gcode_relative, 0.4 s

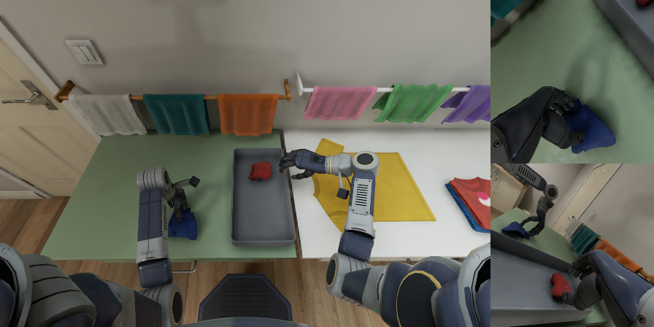R 486 -155 953, 17 44 -88, 33 82 47, 37, tips 15 21 124, 21 73 125, 4 73 125, -13 73 122, -28 76 109. L 379 232 849, -49 -8 -87, -86 -14 50, 52, tips 15 -15 124, 21 -82 126, 4 -82 125, -13 -81 121, -27 -83 110. Base. Head 0 55. Camera 105 0 1559, 57 0 -82, 0 -100 0

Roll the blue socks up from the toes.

T1 G91 G1 X0.0 Y0.0 Z0.0 A0.0 B0.0 C0.0 S37.1
T2 G91 G1 X3.7 Y0.6 Z-4.9 A-0.1 B1.9 C0.0 S39.6
T2 M100 (thumb) 0.0 -3.1 0.1
T2 M100 (index) 0.0 5.2 0.0
T2 M100 (middle) 0.0 6.5 0.1
T2 M100 (ring) 0.0 5.7 0.0
T2 M100 (little) 0.0 4.9 -0.1
